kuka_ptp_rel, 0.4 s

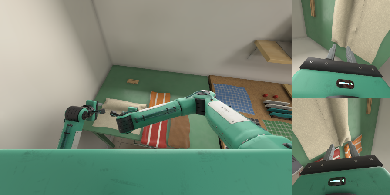R joints 57 5 -102 107 19 -105 23, 442 68 872, 62 -12 -78, 76 -14 63, 47. L joints -12 18 2 126 21 -75 -90, 484 296 872, 61 -12 -78, -77 14 -62, 34. Torso joints 725. Base. Head 0 55. Camera 124 2 1505, 57 0 -82, 0 -100 0

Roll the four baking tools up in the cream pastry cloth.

R: PTP_REL {A1 0.33, A2 0.89, A3 9.22, A4 -5.25, A5 13.85, A6 6.01, A7 -8.31}
R: GRIP(107.9)
L: PTP_REL {A1 11.69, A2 -0.51, A3 -6.10, A4 -4.60, A5 -1.43, A6 -18.30, A7 4.04}
L: GRIP(103.2)
